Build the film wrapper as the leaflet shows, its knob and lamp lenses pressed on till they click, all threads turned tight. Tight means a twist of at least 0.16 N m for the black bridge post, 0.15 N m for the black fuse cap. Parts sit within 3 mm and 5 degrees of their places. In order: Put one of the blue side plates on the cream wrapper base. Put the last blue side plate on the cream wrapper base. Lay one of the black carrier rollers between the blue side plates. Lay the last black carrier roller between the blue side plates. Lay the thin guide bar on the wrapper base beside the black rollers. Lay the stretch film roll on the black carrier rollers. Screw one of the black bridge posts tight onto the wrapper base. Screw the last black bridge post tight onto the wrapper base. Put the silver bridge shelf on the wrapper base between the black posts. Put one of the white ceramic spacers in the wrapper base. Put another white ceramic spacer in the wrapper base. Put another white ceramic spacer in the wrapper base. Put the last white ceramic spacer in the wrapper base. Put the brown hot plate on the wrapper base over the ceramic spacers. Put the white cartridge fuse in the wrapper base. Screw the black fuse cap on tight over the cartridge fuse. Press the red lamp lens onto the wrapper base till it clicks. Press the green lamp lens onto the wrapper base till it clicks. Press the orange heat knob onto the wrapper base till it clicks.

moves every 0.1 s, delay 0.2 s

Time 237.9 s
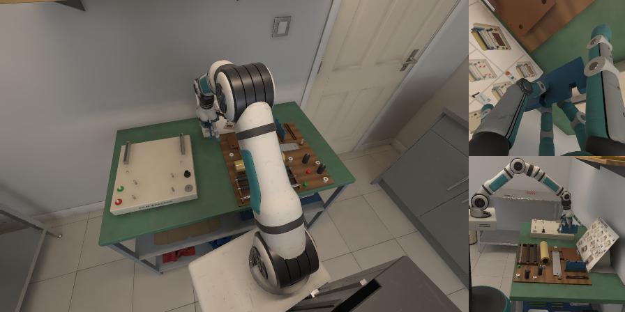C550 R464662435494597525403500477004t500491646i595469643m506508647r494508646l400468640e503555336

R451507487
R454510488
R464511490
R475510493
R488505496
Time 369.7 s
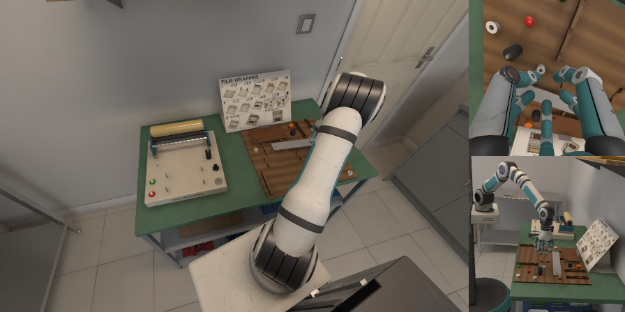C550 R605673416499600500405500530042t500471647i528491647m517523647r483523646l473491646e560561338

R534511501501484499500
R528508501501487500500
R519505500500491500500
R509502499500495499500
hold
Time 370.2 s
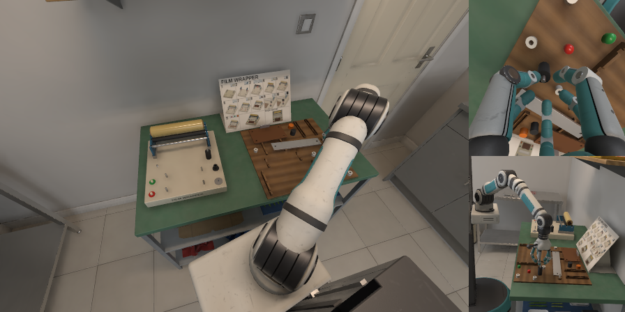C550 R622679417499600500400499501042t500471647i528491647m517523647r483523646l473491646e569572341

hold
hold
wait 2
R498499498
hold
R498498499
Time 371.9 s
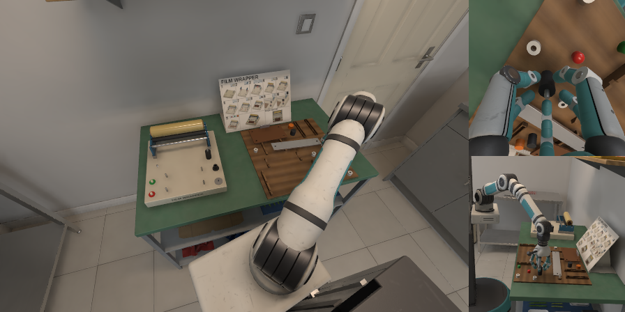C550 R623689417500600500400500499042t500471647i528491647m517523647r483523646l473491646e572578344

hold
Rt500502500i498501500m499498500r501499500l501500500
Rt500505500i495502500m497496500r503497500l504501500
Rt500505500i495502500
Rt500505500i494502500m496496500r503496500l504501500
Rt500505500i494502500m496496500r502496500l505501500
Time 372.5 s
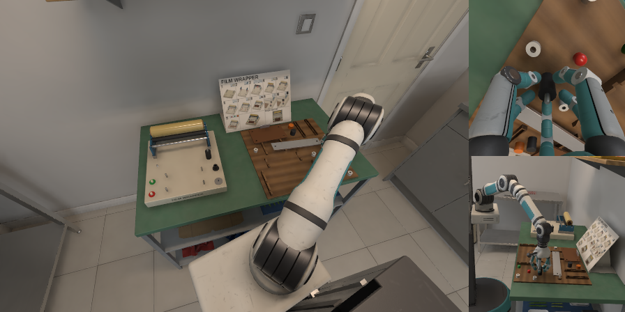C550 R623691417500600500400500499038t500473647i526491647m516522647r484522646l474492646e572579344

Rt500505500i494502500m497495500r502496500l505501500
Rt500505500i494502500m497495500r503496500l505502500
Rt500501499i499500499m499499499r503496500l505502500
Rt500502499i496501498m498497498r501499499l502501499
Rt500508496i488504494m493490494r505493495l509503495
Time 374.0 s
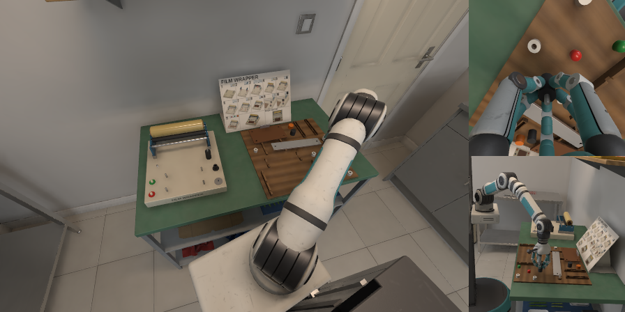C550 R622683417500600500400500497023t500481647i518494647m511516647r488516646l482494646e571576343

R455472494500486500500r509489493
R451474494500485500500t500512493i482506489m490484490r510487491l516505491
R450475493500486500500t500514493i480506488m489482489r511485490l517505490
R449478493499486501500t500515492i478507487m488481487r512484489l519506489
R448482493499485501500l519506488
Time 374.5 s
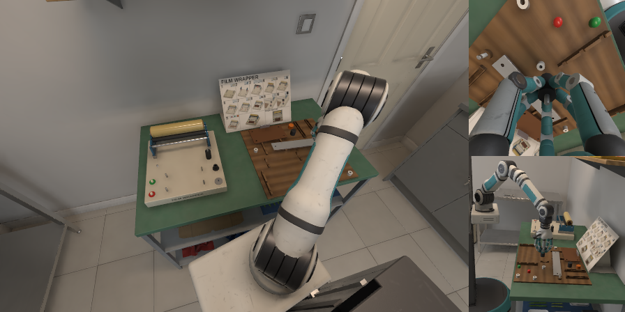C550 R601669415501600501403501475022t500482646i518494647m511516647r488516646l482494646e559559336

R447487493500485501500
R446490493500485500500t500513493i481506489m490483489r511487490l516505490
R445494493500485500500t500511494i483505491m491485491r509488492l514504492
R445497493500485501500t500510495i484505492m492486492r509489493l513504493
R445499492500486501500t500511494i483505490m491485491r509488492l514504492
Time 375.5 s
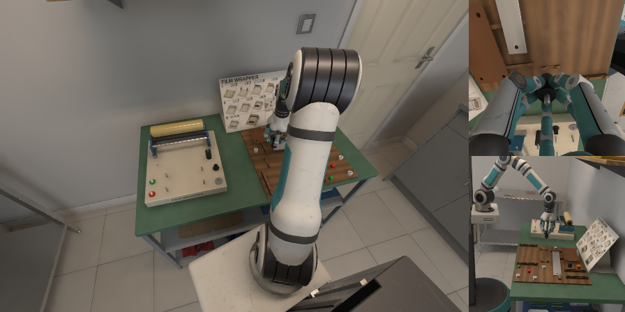C550 R544661409501600500430501429022t500481646i518494647m511516647r488516646l482494646e534542325

R446499493500486501500t500512494i482506490m490484490r510487492l516505492
R446499493500485501500t500511494i484505491m492486491r509489493l514504493
R446499493500485501500t500512493i482506489m490484489r510487491l516505491
R446499493500486500500t500512494i483506490m491485491r509488492l515504492
R446499493500486500500t500513493i481506489m490483489r511486491l517505490
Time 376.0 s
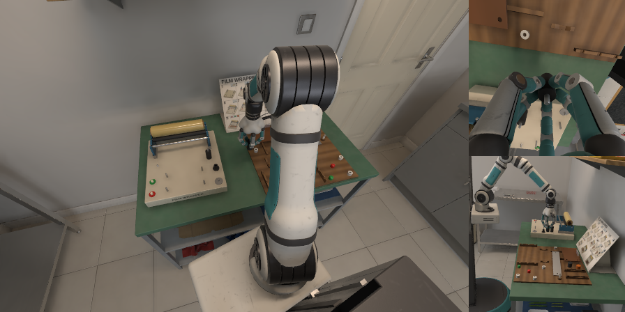C550 R514661405500600500452501412022t500481647i518494647m511516647r488516646l482494646e524541322

R446499493500486501500t500511494i483505490m491485491r510488492l515504492
R446499493500485501500t500513493i481506489m490483489r511487491l517505490
R446499493500485501500t500512494i483506490m491485491r509488492l515504492
R446499494500486501500t500511495i484505491m492486492r509489493l514504493
R447499494499486501500t500512494i483506490m491485491r509488492l515504492
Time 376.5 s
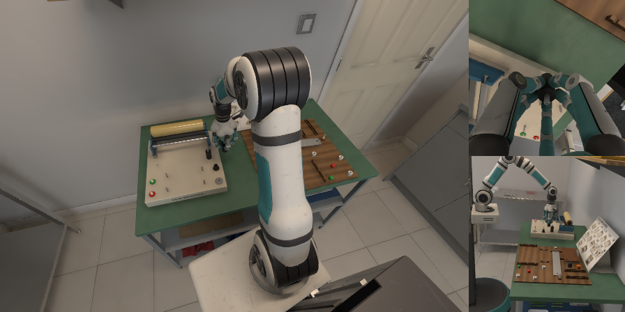C550 R485661402501600500477501403022t500481647i518494647m511516647r488516646l482494646e514541321

R447500494500486501500t500511494i484505491m492486491r509489493l514504492
R447502493500485501500t500512493i482506489m491484490r510488491l516505491
R447503493500485501500t500512494i483506490m491485491r510489492l515505492
R447505493500485500500t500511494i484505491m492486491r509489493l514504492
R447507493500486500500
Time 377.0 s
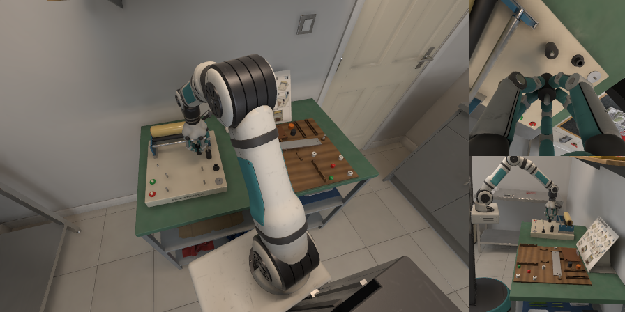C550 R456662399500600500504500400022t500481646i518494647m511516647r488516646l482494646e502546323

R447509494500486501500
R449512494500485501500i483506490m491485491r509488492l515504492
R450513494500485501500
R450515494500486501500t500513493i481506489m490483489r511487491l517505490
R453515494500487501500t500512494i483505490m491485491r510488492l515504492
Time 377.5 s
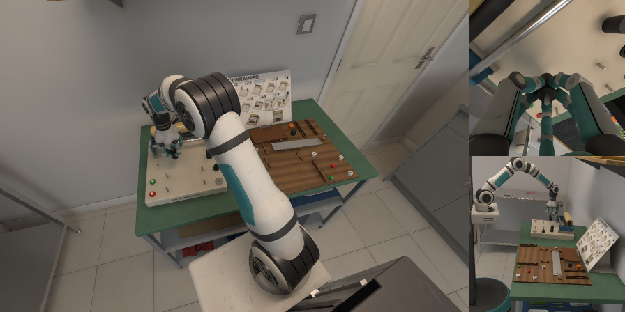C550 R427667395501600500531500405022t500481646i518494647m511516647r488516646l482494646e487555327

R462513495500489501500t500513493i481506489m490483489r511487491l517505490
R473509496501492501500t500514492i479507487m489482488r512485489l518506489
R487505498501496501500t500513493i481506489m490483490r511487491l517505491
R497501499500498501500t500511495i484505491m492486492r509489493l513504493
hold
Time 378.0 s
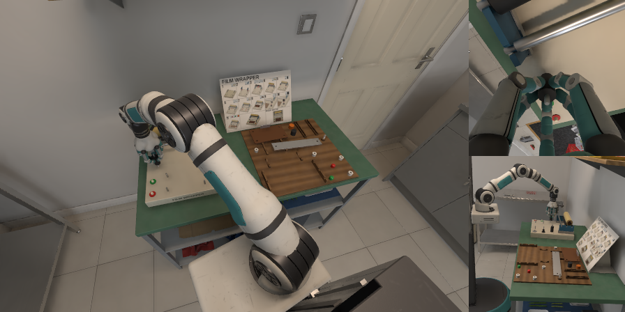C550 R407674393501600500549500413022t500482646i518494647m511516647r488516646l482494646e475568329

hold
R501498499t500511494
hold
R502498500
hold
hold
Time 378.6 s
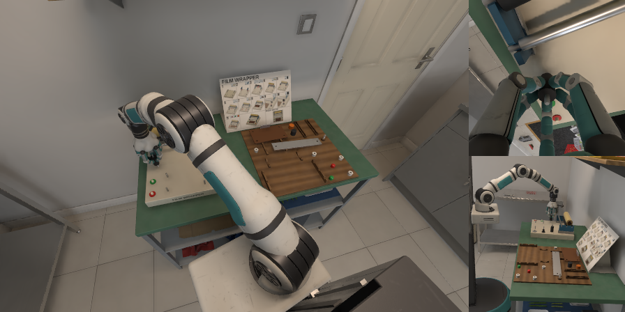C550 R406675393500600500550500413022t500481647i518494647m511516647r488516646l482494646e474569330

R502498499
hold
hold
R501500500
R501501499
R502502499
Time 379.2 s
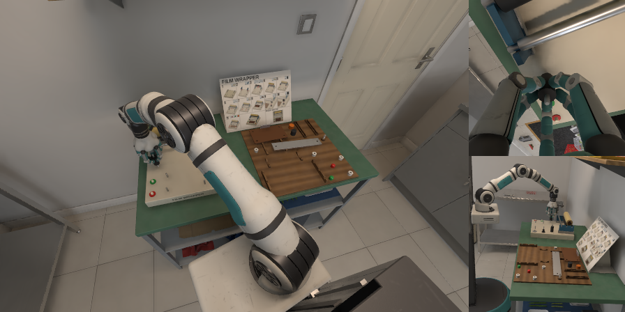C550 R407674393500600500550500413022t500481647i518494647m511516647r488516646l482494646e474568329

R502501498
R502502499
R501503499
R501504500
R501504500
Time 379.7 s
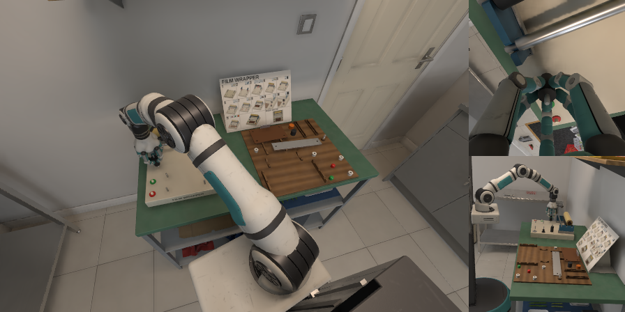C550 R407676393500600500550500413022t500481647i518494647m511516647r488516646l482494646e474569330

R502504500
R502504499
R501503499
hold
Rt500512493i482506489m490484489r510487491l516504491
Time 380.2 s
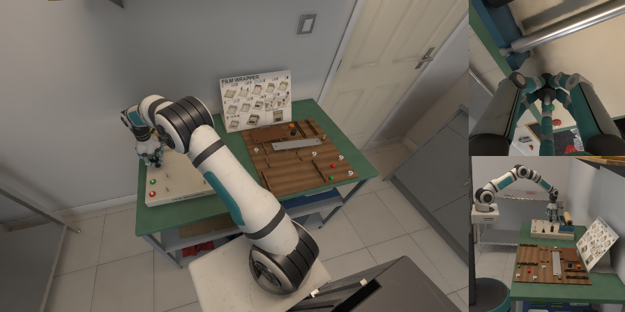C550 R407679393500600500550500413022t500481647i518494647m511516647r488516646l482494646e474570330

Rt500511494i484506491m492486491r509489492l514503492
Rt500512494i482506490m490484490r510487492l516504492
R501500499500512500500t500514492i479507487m489482488r511485489l519505489
R501499499500533500500t500515492m488481487r512484489
R501499499500548500500i478508486
R501499499500552500500
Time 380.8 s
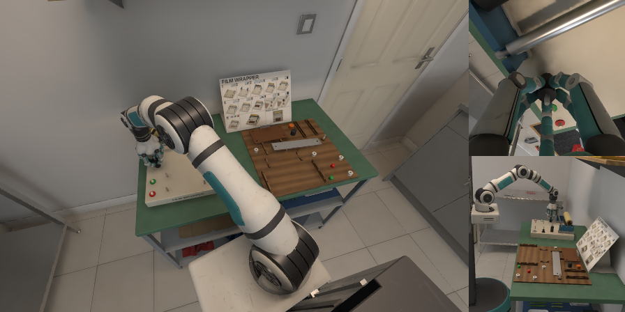C550 R407679393500600500539500408022t500481646i518494647m511516647r489516646l482494646e473570330

R501498499500553500500
R501498499500553500500
R501499499500553500500
R501498500501553500500
R501498500501553500500
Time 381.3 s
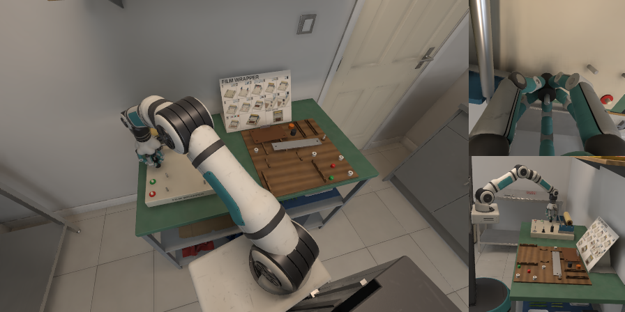C550 R407679392500600500446500416022t500481646i518494647m511515647r489516646l482494646e473570330

R501498500500553501500
R501498500500553501500
R501498500500553500500
R501498500500553500500
R501498500500553500500
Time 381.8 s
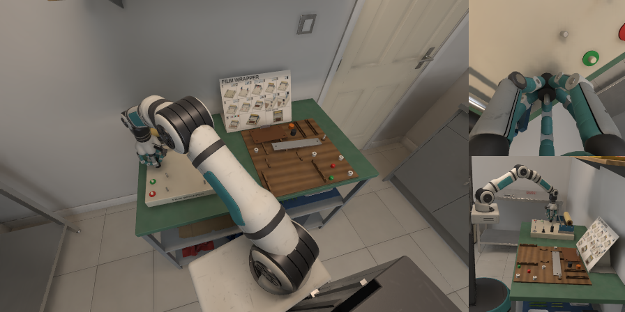C550 R407679392500600500400500497022t500481646i518494647m511515647r489516646l482494646e473570330

R501498500500553500500
R501498500500553500500
R501498500501553500500
R501498500501553500500
R501498500500553500500
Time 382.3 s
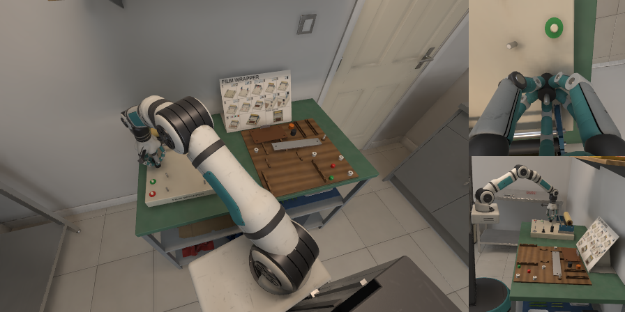C550 R407679392500600500442500581022t500481646i518494647m511515647r489516646l482494646e473570330

R502498500500553501500
R502498500500553500500
R502498500500553500500
R501498500500553500500
R502498499501553500500
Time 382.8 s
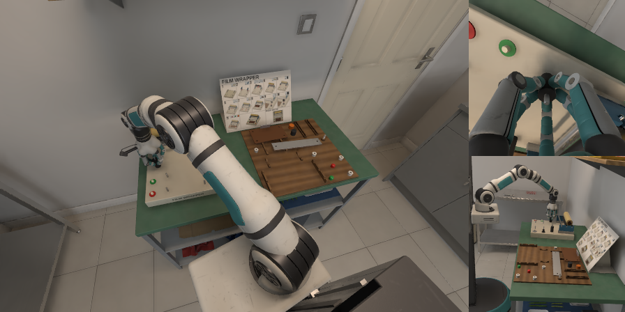C550 R407679392500600500535500594022t500481646i518494647m511515647r488516646l482494646e474570330

R502498499500553500500
R501498500500553500500t500509495i486505492m493488493r507490494l512503493
R502498500500553500500t500502499i497501499m499498499r501498499l502501499
R502498499500553500500t500499500i501500500m500501500r500501500l499500500
R501498499500553500500m500501500
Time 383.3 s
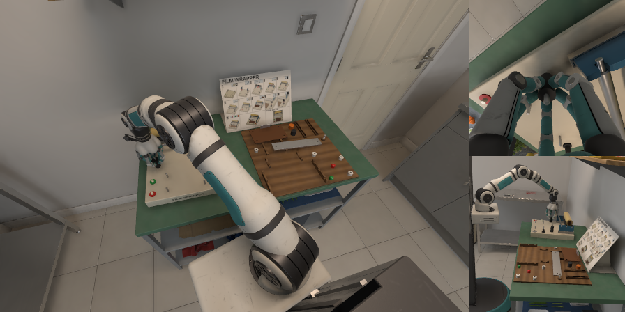C550 R407679393500600500597500524023t500481647i518494647m511516647r488516646l481493646e474570330

R501498499500544500500t500500499m500500499r500500499
R501498499500506500500t500499499i501500499m500500499r499500499l500499499
R502497499500467500500t500496499i504499499m502503499r497503499l497498499
R501496500500449500500t500494500i507498499m504505500r496505500l494498500
R501497500500447500500i506498500
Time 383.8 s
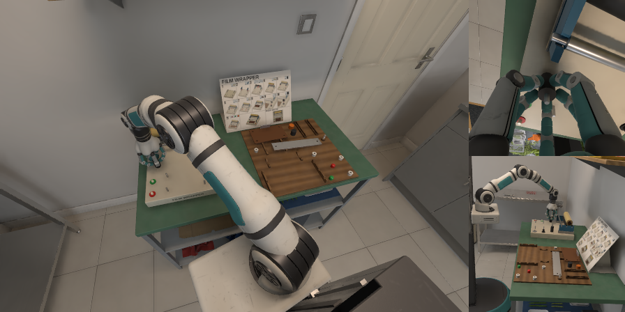C550 R407679392500600500596500472027t500479646i520493647m512517647r487517646l480493646e474570330

R501498500500447500500i503499500m502502500r499502501l497500501
R502498499500446500500
R501498499500446500500
R501498499500447500500
R501499500500447500500
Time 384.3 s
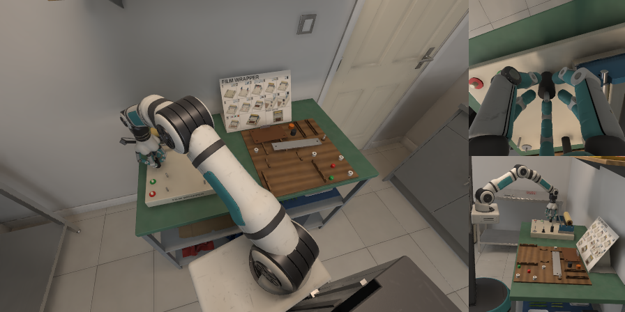C550 R407678392500600500576500565038t500473646i526492647m516521646r484522646l474492647e474570330

R502499500500447501500
R502499500499447501500
R502498500500446500500
R501499499500446500500
R501499499500447500500
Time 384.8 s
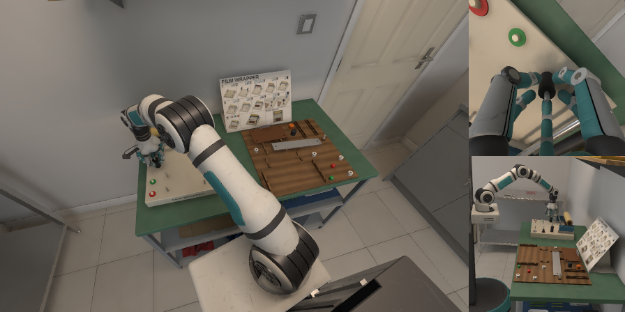C550 R407678393500600500489500599037t500473646i526492647m516521646r484522646l474492647e474569330

R501499499500447500500
R501498500500447500500
R501498500500446500500
R501499500500446500500
R501499499500447500500
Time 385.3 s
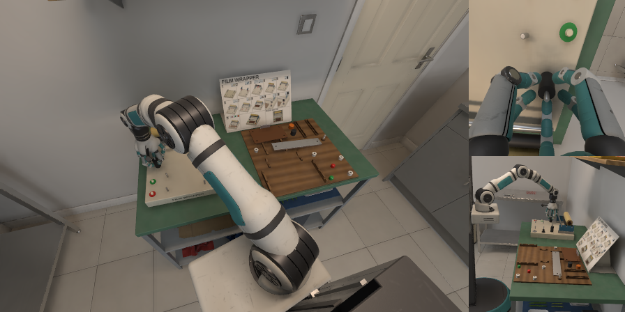C550 R407678393500600500411500545037t500473646i526492647m516521646r484522646l474492647e474570330

R501499499500447500500
R502499499500447500500
R502499500500447500500
R501499500500446501500
R501499500500446501500
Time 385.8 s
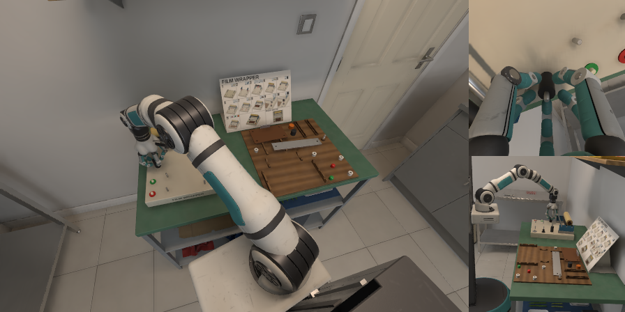C550 R407678392500600500413500451037t500473646i526492647m516521646r484522646l474492647e474570330

R502499499500447500500t500501500i499501500m499500500l501500500
R502500499500447500500t500504500i495502500m497497500r502497500l505501500
R501501499500447500500t500505500
R501501500500447500500t500505500i495501500m498496500r503496500l505502500
R501500500500447500500t500505500i495501500m498496500r503496500l505502500
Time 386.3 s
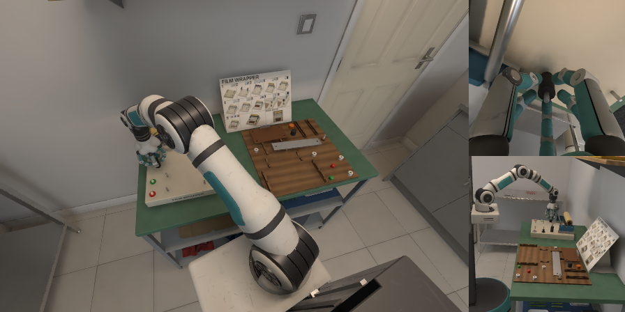C550 R407678392500600500493500400034t500475646i523493647m514520646r485520646l477492647e474570330

R501500499500462501500t500505500i495502500m497496500r503496500l505502500
R502500499500483501500t500505500i495502500m497496500r503496500l501500500
Rt500503498i493502496m496495497r504496497l506503496
Rt500509494i486504491m492488492r509489492l514506491
R501500499500501500500t500514491i480506486m489483487r513484487l521508486
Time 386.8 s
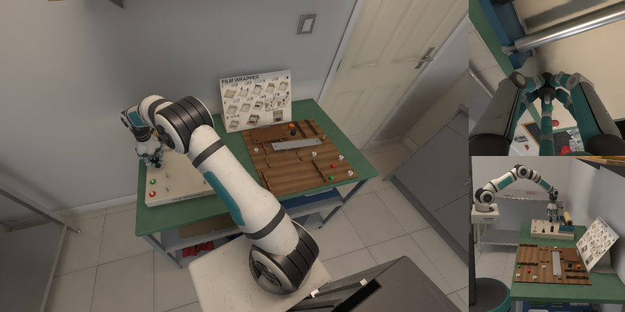C550 R407679393500600500554500416025t500480648i519494648m512517647r487517647l481493648e473570330

R501499499500516500500t500514492
R501498499500537500500i480506488r512485489l520508488
R501498499500550500500
R501498499500553500500
R501498499500554500500
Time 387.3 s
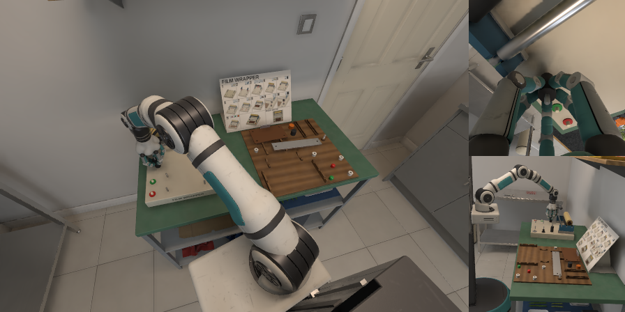C550 R407679392500600500522500402022t500481646i518494646m512515646r489516646l482494646e473570330

R501498499500554500500
R501498499500554500500
R501498499500553500500
R501498499500553500500
R501498500500554500500
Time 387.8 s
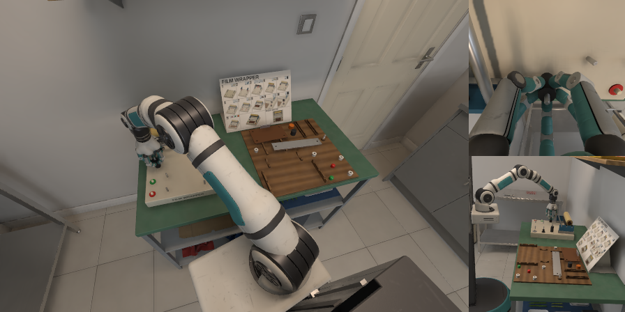C550 R407679392500600500431500428022t500481646i518494646m512515646r489516646l482494646e473570330

R501498500500554500500
R501498499500554500500
R501498499500553500500
R501498500500553500500
R501498500500554501500
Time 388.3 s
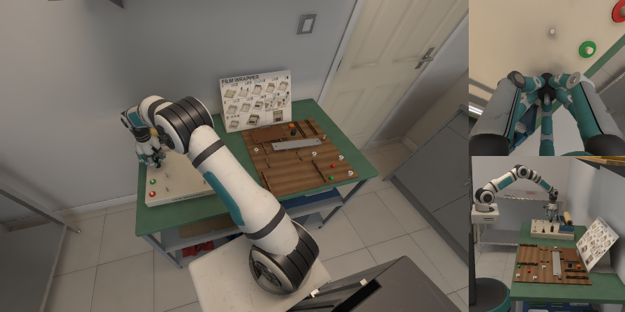C550 R407679392500600500402500518022t500481646i518494646m512515646r489516646l482494646e473570330

R501498500500554501500
R501498500500553500500
R501498500500553500500
R501498500500554500500
R501498500500554500500
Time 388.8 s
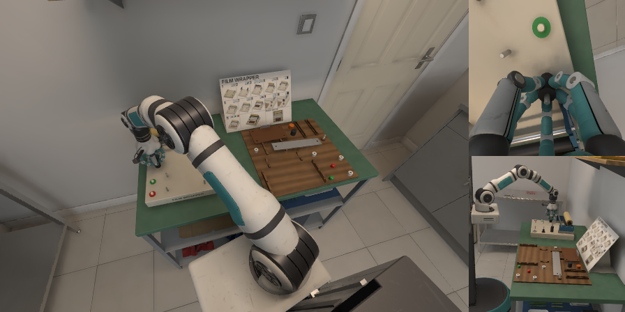C550 R407679392500600500461500592022t500481646i518494646m512515646r489516646l482494646e473570330

R501498500501553500500
R501498500501553500500
R501497500500554500500
R501497500500554500500
R501498500501554500500
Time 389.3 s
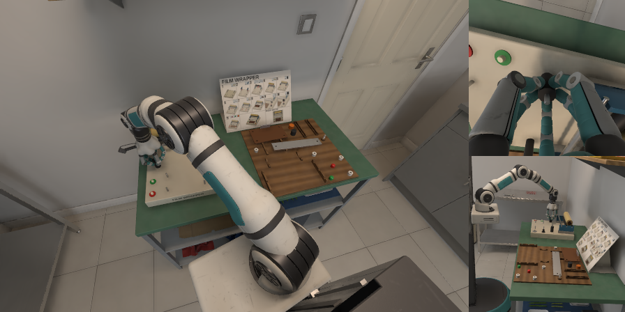C550 R407679392500600500555500584022t500481646i518494646m512515646r489516646l482494646e473570330

R502497500501553501500t500507497i490503495m494492495r506492495l510504495
R502497500500553501500t500499500i499500500m500499500r500499500l501500500
R502498500500554500500i501500500m501500500r500501500l499500500
R501498499500554499500m500501500
R501498499500537500500t500500499i501500499m500501499r500500499l500500499
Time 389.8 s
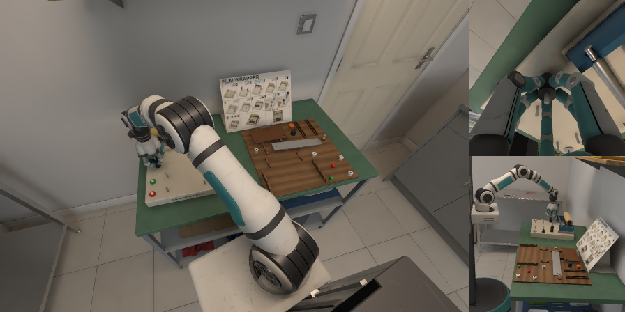C550 R407679393500600500600500500025t500480646i519493647m512516646r488517646l481493647e474570330

R501498499500497500500t500499499m500501499r499500499l500499499
R502497499500462500500t500495499i504499499m502504499r497503499l496498499
R501497499500448500500t500496500i504499500m502503500r497503500
R502497500500447500500l496499500
R501497500500447500500t500499501i502500501m501501501r499501501
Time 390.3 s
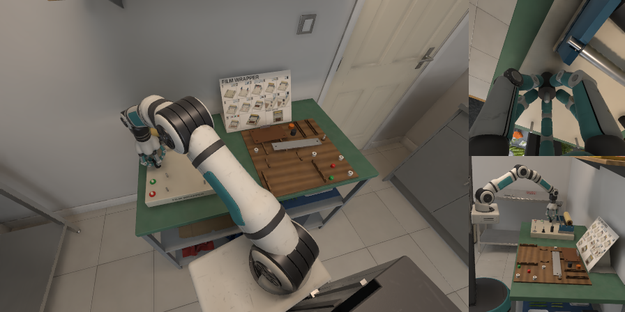C550 R407679392500600500600500495031t500476645i521492646m514519645r486519645l478492646e474570330

R501498500500446501500t500499501i502500501m501501501r500501501
R501498499500446501500t500499501l499500501
R502499499500447500500
R502498499500447500500m500501500
R501499500500447500500
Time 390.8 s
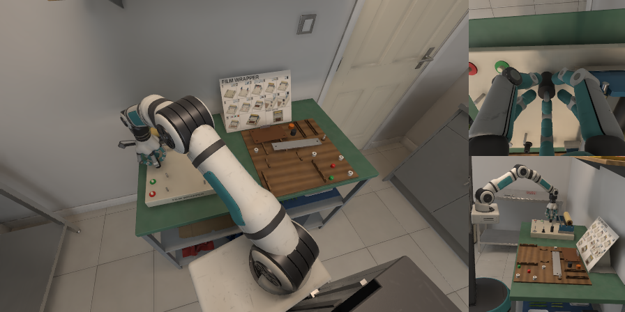C550 R407678392500600500560500580036t500474647i525492647m515521646r485521647l475492646e474570330

R501499500500447500500
R501499499500446500500
R501498499500446500500
R502498500500447500500
R502499500500447500500
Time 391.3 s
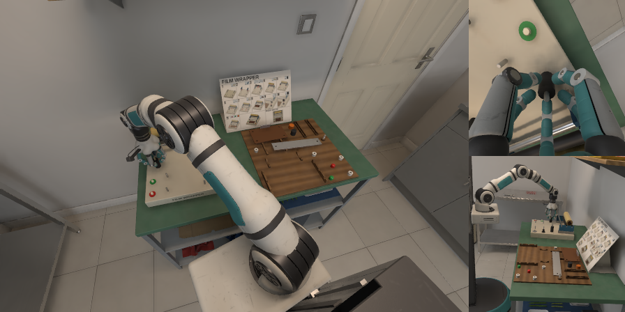C550 R407678392500600500466500594036t500474647i525492647m515522646r485521647l475492647e474570330

R501499500500447500500
R501499499500446500500
R501499499500446500500
R501499499500447500500
R501499500500447500500
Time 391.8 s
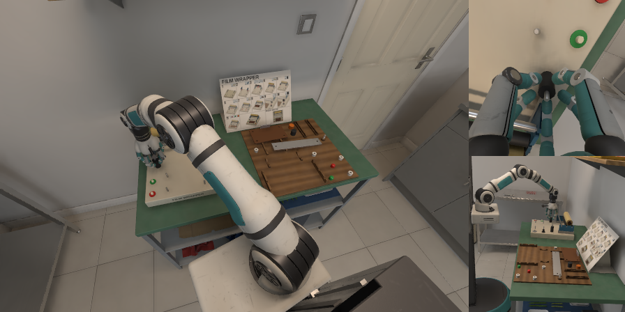C550 R407678392500600500403500523036t500474647i525492647m515522646r485521647l475492647e474570330

R502499500500447500500
R502498500500447500500
R501498499500446500500
R501499499500446500500
R501500499500447500500t500503500i498501500m499499500r501498500l502501500
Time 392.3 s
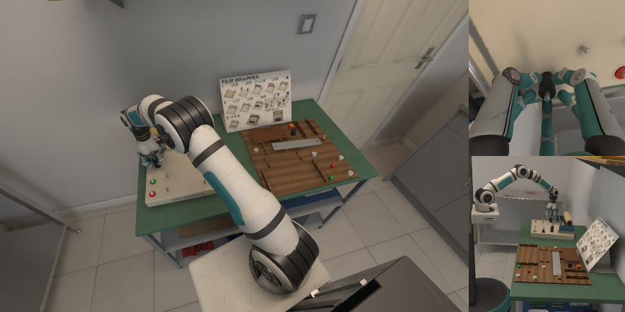C550 R407678393500600500426500432036t500474647i525492647m515522646r485521647l475492647e474570330

R502501500500447500500t500505500i495502500m497496500r503496500l505502500
R501501500500447501500t500505500r503496500l505502500
R501501500500447501500t500505500i495501500m497496500r503496500l505502500
R502500499500449500500t500505500i495501500m497496500r503496500l505502500
R502500499500466500500t500506500i494501500m497496500r503495500l506502500
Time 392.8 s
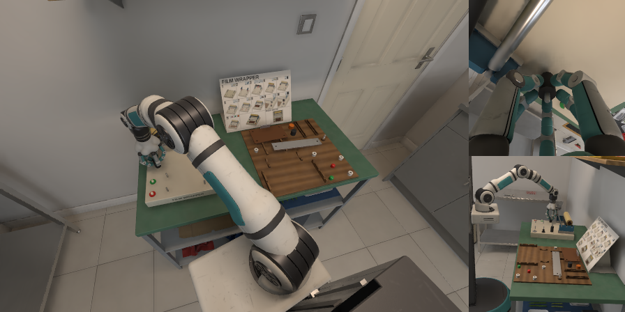C550 R407679393500600500516500401028t500479647i521494647m513518647r487518647l479493647e474570330

R501500499500486500500t500503498i496501498m499497498r503497498l504501498
Rt500509495i488504493m494491494r508490493l512504493
Rt500514492i481506488m489484489r512484488l519506488
R502499499500503500500t500516491i479507487m488483488r513482487l521507487
R502499499500520500500r513483487
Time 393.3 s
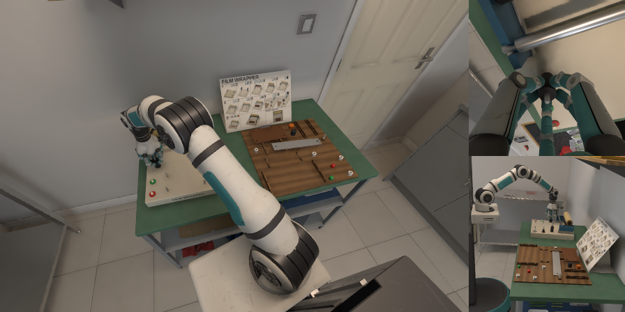C550 R407679393500600500554500416023t500481647i519494647m512517646r488516647l482494647e473570330

R502499499500541500500
R502499499500551500500
R502499499500553500500
R502499499500554500500
R501499499500554500500
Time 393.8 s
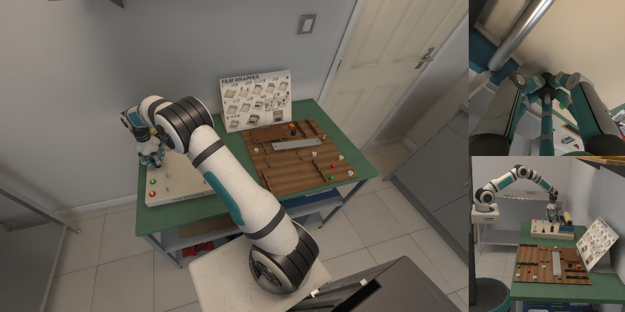C550 R407679392500600500498500400022t500482647i518494647m512516646r489516646l482495646e473570330

R501498499500553500500
R501498499500553500500
R501498499500554500500r512483488l520505488
R501498499500554501500
R501498499500553501500
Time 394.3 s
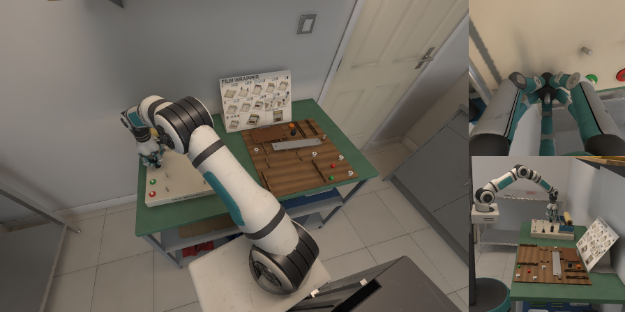C550 R407679392500600500416501447022t500482647i518494647m512516646r489516646l482495646e473570330

R501498499500553500500
R501498499500553500500
R501498500500554500500
R501498500500554500500
R501498500500553500500
